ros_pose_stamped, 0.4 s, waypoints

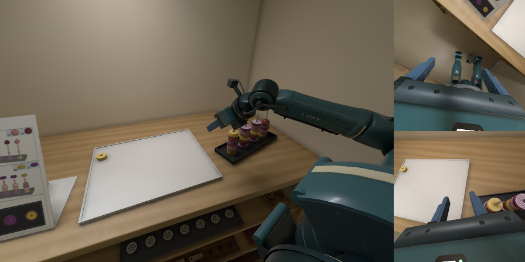R 434 -440 167, 71 0 -71, 0 -100 0, 47. L 376 181 323, 0 0 -100, 0 -100 0, 110. Base. Head -41 31. Camera 97 -59 446, 65 -56 -51, -66 -76 0
right_pose: {position: {x: 0.4338, y: -0.4402, z: 0.1667}, orientation: {x: -0.923, y: -0.002, z: -0.384, w: 0.000}}
right_gripper: {position: 0.0474}
left_pose: {position: {x: 0.3755, y: 0.1808, z: 0.3234}, orientation: {x: -1.000, y: -0.001, z: 0.000, w: 0.000}}
left_gripper: {position: 0.1100}
base: {forward: 0.0000, left: 0.0000, turn_left: 0.000}
head: {pan: -0.715, tilt: 0.540}

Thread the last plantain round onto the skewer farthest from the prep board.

right_pose: {position: {x: 0.5295, y: -0.3242, z: 0.1386}, orientation: {x: -0.920, y: -0.085, z: -0.380, w: 0.034}}
left_pose: {position: {x: 0.3754, y: 0.1807, z: 0.3235}, orientation: {x: -1.000, y: -0.001, z: 0.000, w: 0.000}}
head: {pan: -0.714, tilt: 0.540}
